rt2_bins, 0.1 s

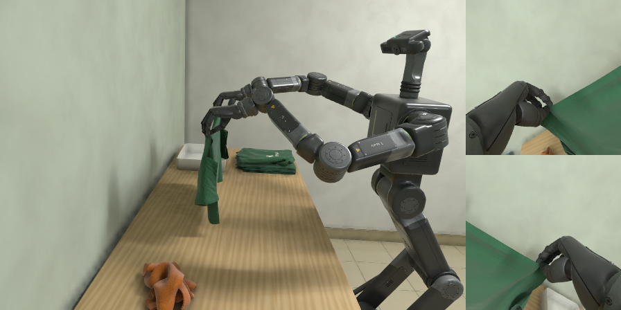R 697 -288 394, 45 0 -89, 89 0 45, 0, tips 12 50 120, 24 54 125, 4 59 127, -13 50 122, -27 52 110. L 697 124 394, 44 0 -90, -90 0 -44, 0, tips 21 -50 121, 31 -58 126, 4 -53 124, -13 -50 121, -28 -52 109. Base. Camera 579 1293 678, 3 -96 -29, -100 -4 5

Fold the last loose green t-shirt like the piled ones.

0 132 128 121 128 127 128 255 128 128 128 128 128 128 128 128 128 128 128 128 128 128 128 133 128 122 128 127 128 255 128 128 128 128 128 128 128 128 128 128 128 128 128 128 128 128 128 128
